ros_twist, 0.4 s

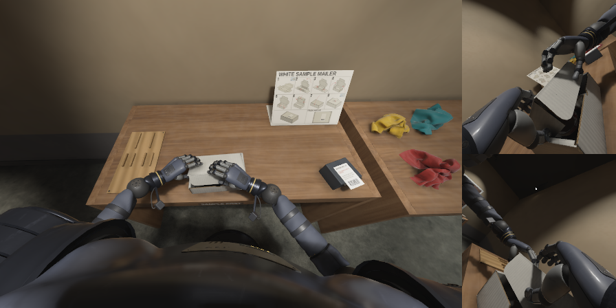R 366 105 149, 24 80 -55, 16 53 83, 61, tips 17 9 124, 21 85 125, 4 85 125, -13 86 121, -28 88 109. L 403 215 103, 46 -43 -78, -57 54 -63, 53, tips 17 -19 124, 21 -90 126, 4 -85 125, -13 -82 122, -28 -84 109. Base. Head 8 57. Camera 117 9 721, 54 8 -84, 14 -99 0

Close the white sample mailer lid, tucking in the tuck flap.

right_twist: {linear: {x: 0.028, y: 0.006, z: -0.008}, angular: {x: 0.06, y: -0.01, z: 0.00}}
right_gripper: {position: 0.063}
right_thumb: {thumb_x: -0.006, thumb_y: -0.003, thumb_z: -0.001}
right_index: {index_x: 0.000, index_y: 0.000, index_z: 0.000}
right_middle: {middle_x: 0.000, middle_y: 0.000, middle_z: 0.000}
right_ring: {ring_x: 0.000, ring_y: 0.000, ring_z: 0.000}
right_little: {little_x: 0.000, little_y: 0.000, little_z: 0.000}
left_twist: {linear: {x: 0.000, y: 0.000, z: 0.000}, angular: {x: 0.00, y: 0.00, z: 0.00}}
left_gripper: {position: 0.063}
left_thumb: {thumb_x: 0.000, thumb_y: 0.000, thumb_z: 0.000}
left_index: {index_x: 0.000, index_y: 0.000, index_z: 0.000}
left_middle: {middle_x: 0.000, middle_y: 0.000, middle_z: 0.000}
left_ring: {ring_x: 0.000, ring_y: 0.000, ring_z: 0.000}
left_little: {little_x: 0.000, little_y: 0.000, little_z: 0.000}
cmd_vel: {linear: {x: 0.000, y: 0.000}, angular: {z: 0.000}}
head: {pan: 0.00, tilt: 0.00}
